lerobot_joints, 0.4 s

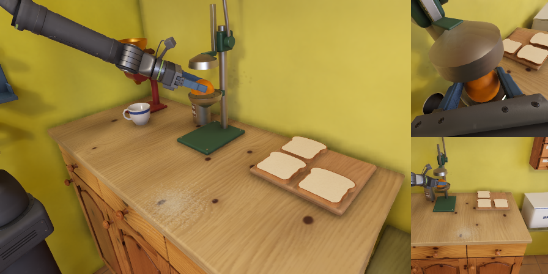R joints 29 20 102 -99 24 -69, 523 -376 198, 52 -74 -42, -82 -57 0, 68. Camera -161 -772 433, 77 44 -47, 47 -88 -5
{"j1.pos": 28.5, "j2.pos": 19.8, "j3.pos": 101.5, "j4.pos": -98.8, "j5.pos": 24.3, "j6.pos": -68.5, "grip.pos": 62}

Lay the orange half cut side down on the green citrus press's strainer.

{"j1.pos": 28.8, "j2.pos": 21.7, "j3.pos": 101.5, "j4.pos": -103.4, "j5.pos": 24.5, "j6.pos": -63.6, "grip.pos": 60}
